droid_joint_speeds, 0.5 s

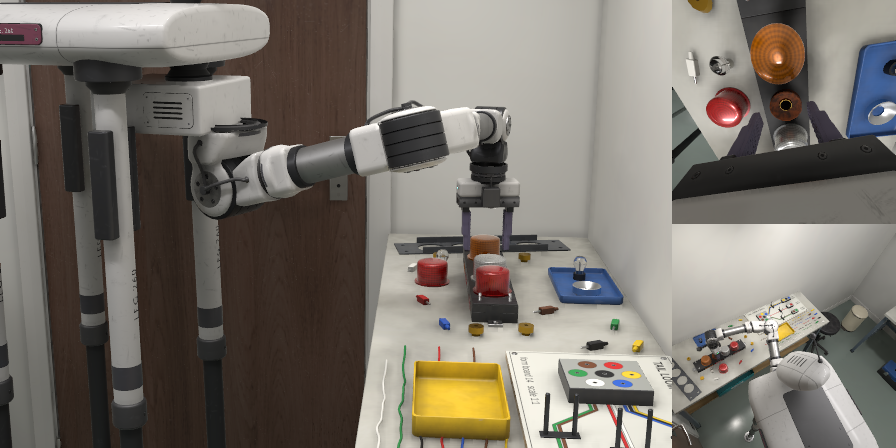R joints 18 107 -90 106 -74 86 -22, 633 280 938, 1 -1 -100, 95 32 0, 62. Torso joints 600. Base. Camera 906 -1405 1389, -31 92 -24, 95 32 0

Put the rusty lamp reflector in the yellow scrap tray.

[-0.01, -0.06, -0.10, 0.01, -0.07, -0.07, 0.14, 0.57, 0.000, 0.000, 0.000, 0.000]
